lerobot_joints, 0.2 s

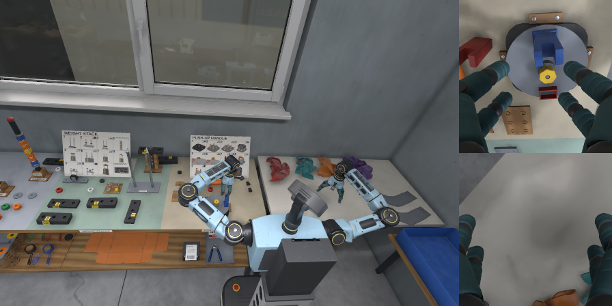R joints -21 99 43 113 -73 106 161, 378 -381 207, -1 0 -100, 65 76 -1, 112, tips 19 -66 131, 19 66 131, -19 66 131, -19 -66 131. L joints 109 56 -97 109 -80 98 -130, 446 238 153, 1 8 -100, -100 6 0, 52, tips 19 35 131, 19 -33 131, -19 -33 131, -19 33 131. Torso joints 540. Base. Camera -508 393 1236, 76 -12 -64, -7 -99 10
{"right_j1.pos": -21.5, "right_j2.pos": 99.2, "right_j3.pos": 42.9, "right_j4.pos": 113.0, "right_j5.pos": -73.4, "right_j6.pos": 105.9, "right_j7.pos": 160.5, "right_grip.pos": 100, "right_thumb_x.pos": 18.6, "right_thumb_y.pos": -65.9, "right_thumb_z.pos": 131.1, "right_index_x.pos": 18.6, "right_index_y.pos": 65.8, "right_index_z.pos": 131.2, "right_middle_x.pos": -18.6, "right_middle_y.pos": 65.8, "right_middle_z.pos": 131.2, "right_ring_x.pos": -18.6, "right_ring_y.pos": -65.8, "right_ring_z.pos": 131.2, "left_j1.pos": 108.9, "left_j2.pos": 55.6, "left_j3.pos": -97.1, "left_j4.pos": 109.0, "left_j5.pos": -80.4, "left_j6.pos": 98.1, "left_j7.pos": -130.5, "left_grip.pos": 46, "left_thumb_x.pos": 18.8, "left_thumb_y.pos": 34.8, "left_thumb_z.pos": 131.4, "left_index_x.pos": 18.6, "left_index_y.pos": -32.9, "left_index_z.pos": 131.5, "left_middle_x.pos": -18.6, "left_middle_y.pos": -33.2, "left_middle_z.pos": 131.4, "left_ring_x.pos": -18.6, "left_ring_y.pos": 33.2, "left_ring_z.pos": 131.4, "t1.pos": 539.6, "forward.pos": 0.0, "left.pos": 0.0, "turn_left.pos": 0.0}

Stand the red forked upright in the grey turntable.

{"right_j1.pos": -21.5, "right_j2.pos": 99.3, "right_j3.pos": 42.9, "right_j4.pos": 112.9, "right_j5.pos": -73.3, "right_j6.pos": 105.9, "right_j7.pos": 160.5, "right_grip.pos": 100, "right_thumb_x.pos": 18.6, "right_thumb_y.pos": -65.8, "right_thumb_z.pos": 131.2, "right_index_x.pos": 18.6, "right_index_y.pos": 65.7, "right_index_z.pos": 131.2, "right_middle_x.pos": -18.6, "right_middle_y.pos": 65.7, "right_middle_z.pos": 131.2, "right_ring_x.pos": -18.6, "right_ring_y.pos": -65.7, "right_ring_z.pos": 131.2, "left_j1.pos": 105.8, "left_j2.pos": 48.5, "left_j3.pos": -96.1, "left_j4.pos": 92.8, "left_j5.pos": -78.4, "left_j6.pos": 94.4, "left_j7.pos": -141.6, "left_grip.pos": 53, "left_thumb_x.pos": 18.8, "left_thumb_y.pos": 37.9, "left_thumb_z.pos": 131.2, "left_index_x.pos": 18.6, "left_index_y.pos": -38.0, "left_index_z.pos": 131.2, "left_middle_x.pos": -18.6, "left_middle_y.pos": -38.2, "left_middle_z.pos": 131.1, "left_ring_x.pos": -18.6, "left_ring_y.pos": 38.2, "left_ring_z.pos": 131.1, "t1.pos": 539.2, "forward.pos": 0.0, "left.pos": 0.1, "turn_left.pos": 0.0}
